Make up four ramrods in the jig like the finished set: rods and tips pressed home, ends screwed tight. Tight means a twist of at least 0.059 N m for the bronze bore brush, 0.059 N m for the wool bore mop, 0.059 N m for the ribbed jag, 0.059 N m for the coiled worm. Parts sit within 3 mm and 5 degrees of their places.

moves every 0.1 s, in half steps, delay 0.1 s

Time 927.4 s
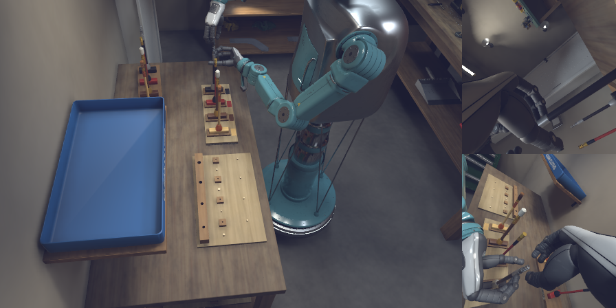C551 R493705564500600500450500413028t515526624i524568625m507569625e544640642 L492726569401500515485511402031t515507623i520462612m505460610e563718471

hold
R500488500 L521500502e499500493
R500478500 L546500503e503502486
R500474500 L571500497e518512478
R502476501 L585502491t501500500e535520475
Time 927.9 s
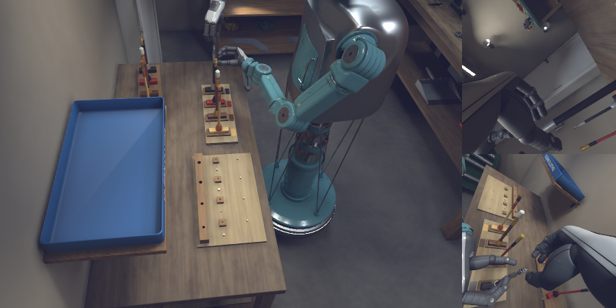C551 R493702564500600500450500413028t515526624i524568625m507569625e545639643 L498726569401500515485511402030t514506623i520462612m505460610e563718469

R500486500 L574500490t501499500
R500494500 L551498492t501497501
L527500496
Lt500497501
hold
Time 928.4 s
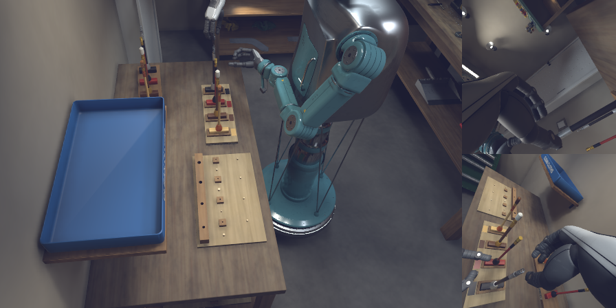C551 R493699564500600500450500413028t515526624i524568625m507569625e545638643 L513726567401500515485511402027t515504624i520462612m505460610e570722465

hold
R503494499t500493500i500507500m500506500 L502498501t501486500i502460514m500464514
R506488501t500487500i500512500m500512500 L506496501
R514478503t500486500i500513500m500513500 L514494503i500464509m499470511
R519472503 L519494503i499484501m499483503
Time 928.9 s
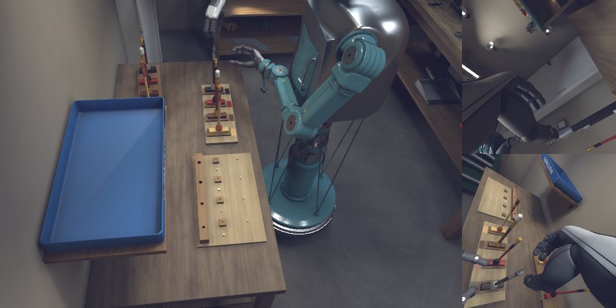C551 R494697564500600500450500413044t515517624i524577625m507577625e546638643 L514725567401500515485511402048t516491624i522428625m505429624e571722465

R521468502 L521492502
R520468501 L520492501
R515476501 L514494503
R511484501 L510496503
hold
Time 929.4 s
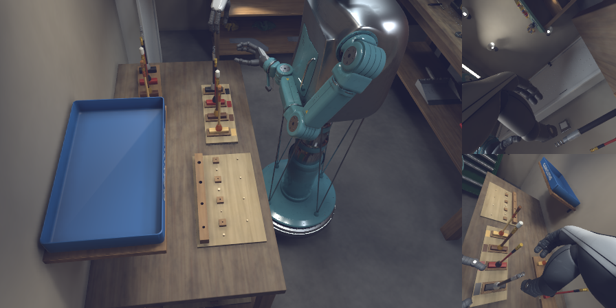C551 R499690565500600500450500413057t515511624i524582625m507583625e550637646 L519723568401500515485511402057t516489624i521417626m504417626e573723465

R500496500
hold
hold
hold
hold
